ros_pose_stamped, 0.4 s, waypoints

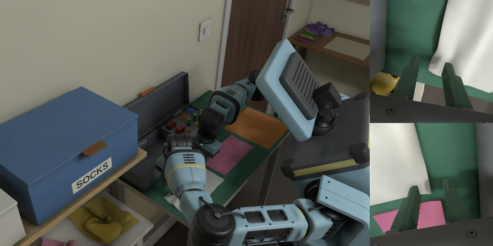R 531 44 38, 14 -4 -99, 96 -23 15, 31. L 574 218 37, 14 -4 -99, -96 24 -15, 31. Base. Camera 215 1043 966, 29 -76 -59, -92 -40 6
right_pose: {position: {x: 0.5305, y: 0.0438, z: 0.0377}, orientation: {x: 0.783, y: 0.618, z: 0.044, w: 0.059}}
right_gripper: {position: 0.0311}
left_pose: {position: {x: 0.5738, y: 0.2184, z: 0.0368}, orientation: {x: -0.612, y: 0.788, z: -0.058, w: 0.046}}
left_gripper: {position: 0.0311}
base: {forward: 0.0000, left: 0.0000, turn_left: 0.000}

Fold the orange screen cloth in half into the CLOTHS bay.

right_pose: {position: {x: 0.5145, y: 0.0121, z: 0.0691}, orientation: {x: 0.775, y: 0.629, z: 0.042, w: 0.055}}
left_pose: {position: {x: 0.5549, y: 0.1876, z: 0.0693}, orientation: {x: -0.619, y: 0.782, z: -0.052, w: 0.046}}
base: {forward: 0.0000, left: -0.0001, turn_left: 0.000}
